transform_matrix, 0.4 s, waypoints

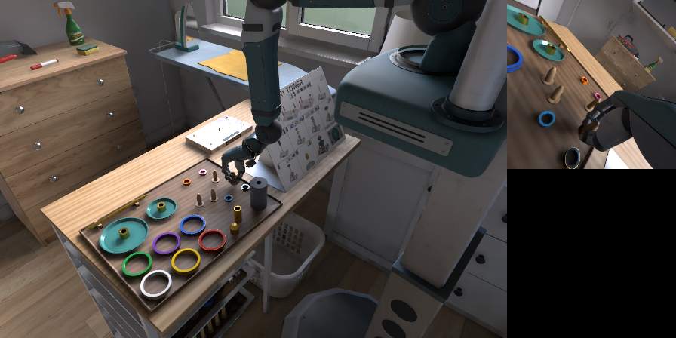R 491 127 856, 0 0 -100, 97 25 0, 7, tips 15 36 124, 24 58 125, 6 58 125. Base. Camera -139 668 1534, 56 -56 -61, -71 -71 0
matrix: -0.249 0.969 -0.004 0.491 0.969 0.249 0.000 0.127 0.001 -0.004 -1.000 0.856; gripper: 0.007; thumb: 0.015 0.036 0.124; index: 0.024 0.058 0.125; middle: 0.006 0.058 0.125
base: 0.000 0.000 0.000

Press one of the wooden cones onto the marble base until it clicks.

matrix: -0.270 0.963 0.001 0.526 0.963 0.270 0.001 0.147 0.001 0.001 -1.000 0.931; gripper: 0.000; thumb: 0.016 0.044 0.122; index: 0.023 0.053 0.123; middle: 0.006 0.053 0.123
